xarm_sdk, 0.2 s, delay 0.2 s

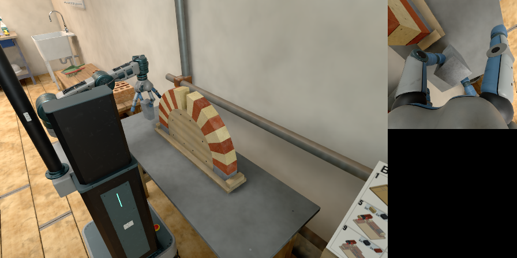R 252 -405 169, 0 2 -100, 98 21 1, 51, tips 0 -34 156, 108 0 151, 0 36 157, -108 0 151. Base. Camera -980 95 821, 69 -47 -56, -60 -80 -7
arm.set_servo_cartesian([252.0, -405.5, 169.4, 179.7, -1.0, 102.4])
arm.set_gripper_position(270)
arm.move_thumb(0.0, -33.7, 156.2)
arm.move_index(107.7, 0.0, 150.9)
arm.move_middle(0.0, 36.2, 157.0)
arm.move_ring(-108.0, 0.0, 150.6)
base.move(0.0, 0.0, 0.0)

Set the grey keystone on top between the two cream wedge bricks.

arm.set_servo_cartesian([169.8, -393.7, 261.7, 180.0, -2.8, 83.3])
arm.set_gripper_position(193)
arm.move_thumb(0.0, -4.9, 141.9)
arm.move_index(100.7, 0.0, 155.1)
arm.move_middle(0.0, -8.7, 130.0)
arm.move_ring(-100.0, 0.0, 154.8)
